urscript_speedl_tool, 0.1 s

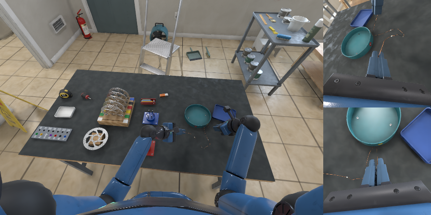R 314 724 387, -25 88 39, 84 0 55, 8. L 113 712 358, 77 55 31, -1 50 -86, 2. Base. Camera 1611, 0 81 59, 100 0 0

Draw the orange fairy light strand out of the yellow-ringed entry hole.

speedl(in_tool([0.084, 0.002, -0.022, -0.02, -0.28, -0.05]), a=5) # right
rq_move(255) # right
speedl(in_tool([0.000, 0.000, 0.000, 0.00, 0.00, 0.00]), a=5) # left
rq_move(254) # left
set_base([0.000, 0.000, 0.00])
